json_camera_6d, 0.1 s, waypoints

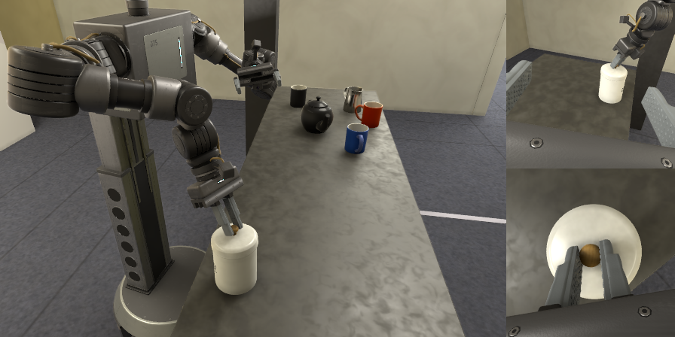R -44 126 754, 36 91 19, -65 39 -66, 19. L 17 -247 1036, 10 57 -82, -98 19 1, 110. Camera 651, 0 -86 -51
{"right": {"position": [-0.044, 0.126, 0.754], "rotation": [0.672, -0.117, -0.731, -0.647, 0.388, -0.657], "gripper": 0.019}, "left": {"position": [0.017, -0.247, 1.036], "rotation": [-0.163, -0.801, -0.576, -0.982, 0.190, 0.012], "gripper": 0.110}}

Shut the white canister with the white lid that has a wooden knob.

{"right": {"position": [-0.042, 0.132, 0.755], "rotation": [0.691, -0.066, -0.720, -0.647, 0.387, -0.657], "gripper": 0.006}, "left": {"position": [0.017, -0.247, 1.037], "rotation": [-0.163, -0.802, -0.575, -0.982, 0.190, 0.012], "gripper": 0.110}}
